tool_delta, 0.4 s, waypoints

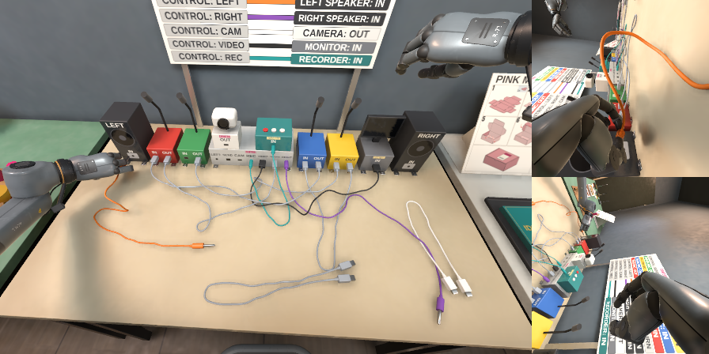R 268 207 427, 2 69 72, -93 -26 27, 11, tips 16 27 123, 25 65 125, 6 44 74, -13 41 67. L -444 556 506, 7 66 75, -97 22 -10, 0, tips 14 -35 107, 25 -58 109, 6 -45 63, -14 -43 57. Base. Head 0 50. Camera 600, 0 77 64, 100 0 0

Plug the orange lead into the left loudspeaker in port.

R500499499500500500499t500500500i500500500m500500500r500500499 L502501515499500500499t506490495i499512492m500500499r500500500
